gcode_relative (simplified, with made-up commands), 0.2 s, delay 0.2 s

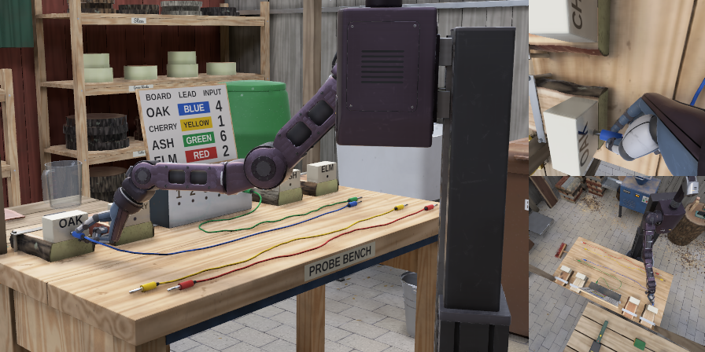R 693 -160 59, 94 27 -22, -17 -20 -97, 1, tips 11 31 104, 13 51 105, 6 38 53, -8 36 47, -18 35 43. Base. Camera -19 1269 478, 21 -96 -19, -98 -21 0

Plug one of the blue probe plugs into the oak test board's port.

G91 G1 X-1.4 Y-0.3 Z-0.5 A0.0 B0.0 C0.0 S2.6
M100 (thumb) -2.6 -23.9 7.0
M100 (index) -3.2 21.9 7.3
M100 (middle) 0.0 -2.0 5.4
M100 (ring) 0.2 -0.5 5.7
M100 (little) 0.6 -1.6 5.3
